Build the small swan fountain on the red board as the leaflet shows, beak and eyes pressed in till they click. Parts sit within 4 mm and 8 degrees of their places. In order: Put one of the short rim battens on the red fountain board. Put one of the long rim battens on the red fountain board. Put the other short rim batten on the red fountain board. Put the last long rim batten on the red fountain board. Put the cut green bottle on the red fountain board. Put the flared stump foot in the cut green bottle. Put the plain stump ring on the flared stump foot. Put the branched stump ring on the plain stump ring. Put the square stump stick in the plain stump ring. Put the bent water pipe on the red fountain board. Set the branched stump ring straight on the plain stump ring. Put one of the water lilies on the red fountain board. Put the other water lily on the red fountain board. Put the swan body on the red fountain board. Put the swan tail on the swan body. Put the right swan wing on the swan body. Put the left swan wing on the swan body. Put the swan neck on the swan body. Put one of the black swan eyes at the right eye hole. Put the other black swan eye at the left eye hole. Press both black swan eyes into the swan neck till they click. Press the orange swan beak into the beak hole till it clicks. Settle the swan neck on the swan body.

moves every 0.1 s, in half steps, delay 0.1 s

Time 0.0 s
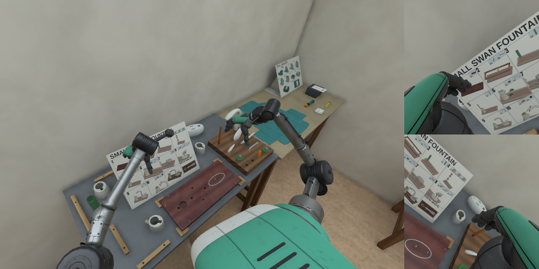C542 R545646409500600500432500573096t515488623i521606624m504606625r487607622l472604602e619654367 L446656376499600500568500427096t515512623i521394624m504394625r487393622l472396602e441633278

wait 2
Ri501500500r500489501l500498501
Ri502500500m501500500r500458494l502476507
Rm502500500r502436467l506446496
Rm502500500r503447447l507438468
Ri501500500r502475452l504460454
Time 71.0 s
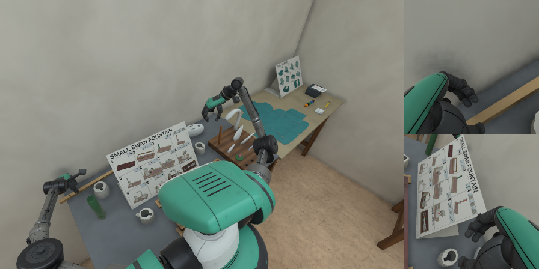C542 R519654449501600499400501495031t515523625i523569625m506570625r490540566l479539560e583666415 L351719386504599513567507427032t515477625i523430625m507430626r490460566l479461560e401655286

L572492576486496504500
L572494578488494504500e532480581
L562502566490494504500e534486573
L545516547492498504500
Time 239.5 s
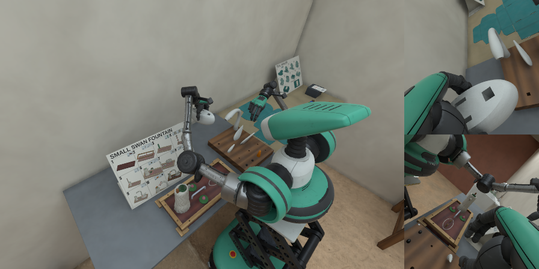C542 R583670476475591466447457427029t515524625i524569625m506569626r490540566l478539560e656689474 L506663471500600501452501413062t515491624i524414625m506414625r490458556l478458551e496658380

R500462500e496460492 L500460500e516460500
R500462498e496460492 L502460498500500502500e516460500
R500462498e496460492 L502460498e516458500
R502462500e496460492 L502458500e516458502
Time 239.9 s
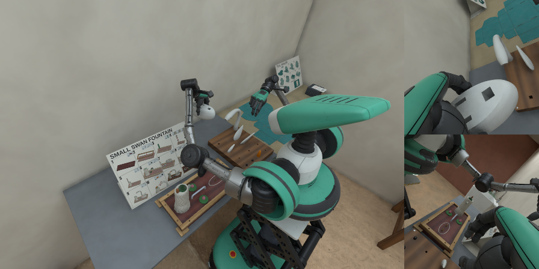C542 R583661476475590466447457427029t515524625i524569625m506569626r490540566l478539560e654680472 L505654471499600501452501412062t515491624i524414625m506414625r490458556l478458551e500649380

R502462500e496460494 L500460500e518458504
R500462500e496460494 L500460500e516460502
R500462500e496460494 L500460500e516460504
R500464498e494462492 L500462500e518462504
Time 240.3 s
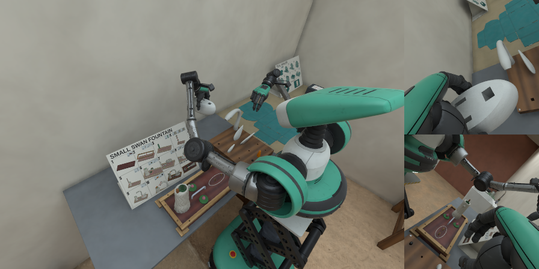C542 R583653477475590466447457427029t515524625i524569625m506569626r490540566l478539560e653671471 L505646471499600501452501412062t515491624i524414625m506414625r490458556l478458551e503640380

R500470498e496464490 L500468500500500498500e516464502
R500482500500500498500e498474490 L500480500e514476502
R500496500e498492496 Le510496504
L500498500
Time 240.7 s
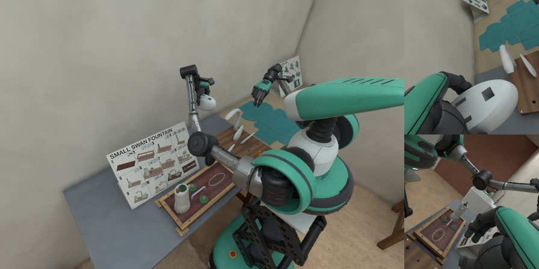C542 R583647477475591466446458427029t515524625i524569625m506569626r490540566l478539560e652664469 L505640471500600501452501412062t515491624i524414625m506414625r490458556l478458551e507633381

hold
hold
hold
L502492490500510500500
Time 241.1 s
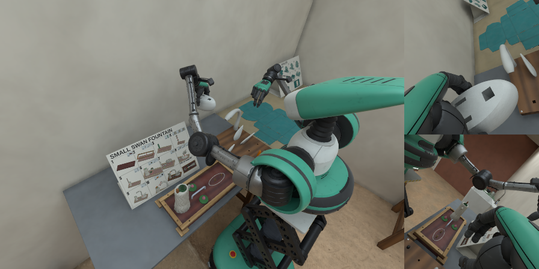C542 R582647477476591465446458427029t515524625i524569625m506569626r490540566l478539560e652664469 L505641472500600501452501412062t515491624i524414625m506414625r490458556l478458551e507634381

L500494482500522500500e494488494
L497494478500530500500e492482490
L495496474500534500500e490478490
L497494474500536500500e490470490
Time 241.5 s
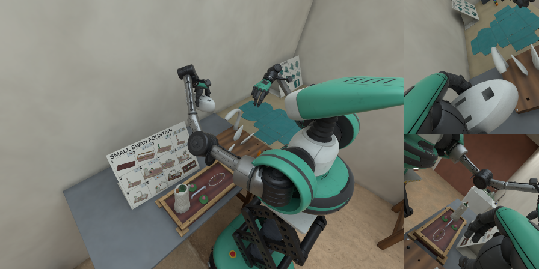C542 R582647477476591466446458427029t515524625i524569625m506569626r490540566l478539560e652664469 L505641469500600501440501420062t515491624i524414625m506414625r490458556l478458551e506632380

L497494472500536500500e492470492
L497492472500536500500e494468494
L497496474500536500500e498472498
L499500472500536500500e498480500
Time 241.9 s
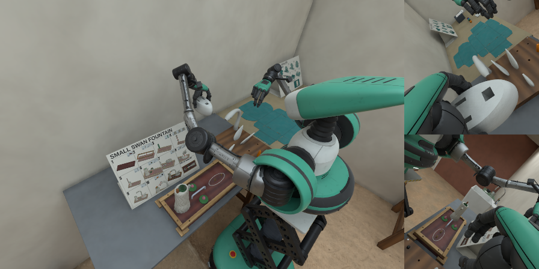C542 R582647477476591466446458427029t515524625i524569625m506569626r490540566l478539560e652664469 L504640463500600501420500440062t515491624i524414625m506414625r490458556l478458551e504626379

L501502470500538500500e496476498
L503506468498538500500e498482494
L505512466498536500500t500474496i500513499r500499499e498498494
L511520462500536500500
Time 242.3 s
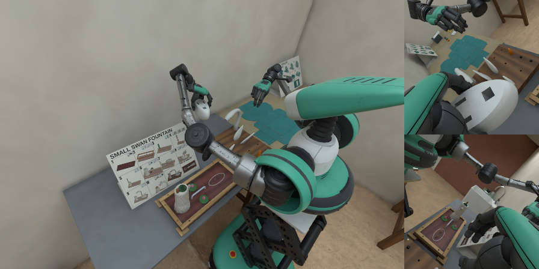C542 R582647477476591466446458427029t515524625i524569625m506569626r490540566l478539560e652664469 L504642457500600501407500464062t515491624i524414625m506414625r490458556l478458551e503622378

L513528460500536500500
L517534458500536500500
L519540455498536500500e485522472
L523546451498536500500e479512465
